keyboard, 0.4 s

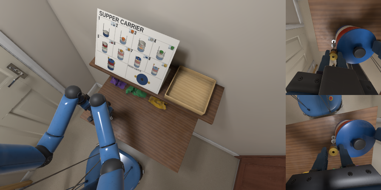R -210 858 244, 0 100 0, -88 0 47, 34. L -337 860 286, 0 100 0, 73 0 -68, 22. Base. Camera 1037, 2 92 40, 100 -2 0

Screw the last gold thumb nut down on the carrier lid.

R> q16 L> x7
